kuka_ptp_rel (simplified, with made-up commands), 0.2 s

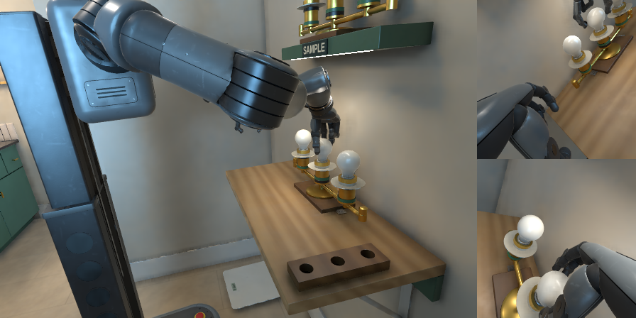R joints 43 54 -59 108 46 -52 32, 590 -97 171, 0 0 -100, 83 56 0, 60, tips 16 9 123, 27 86 124, 6 85 125, -13 41 67. L joints 25 90 -57 130 40 -33 45, 484 250 167, 0 0 -100, -90 44 0, 38, tips 17 -9 115, 27 -83 116, 6 -44 75, -13 -40 67. Torso joints 778. Base. Camera 124 -769 421, 27 91 -33, 95 -31 -9

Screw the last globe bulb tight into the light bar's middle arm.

R: PTP_REL {A1 0.04, A2 -0.23, A3 -0.10, A4 -0.24, A5 -0.10, A6 0.02, A7 0.00}
R: GRIP(37.0)
R: SET_thumb({thumb_x 0.0, thumb_y 0.6, thumb_z 0.1})
R: SET_index({index_x 0.0, index_y -3.1, index_z -0.1})
R: SET_middle({middle_x 0.0, middle_y -1.3, middle_z -0.5})
L: PTP_REL {A1 0.04, A2 -0.03, A3 -0.03, A4 -0.11, A5 0.12, A6 0.06, A7 -0.11}
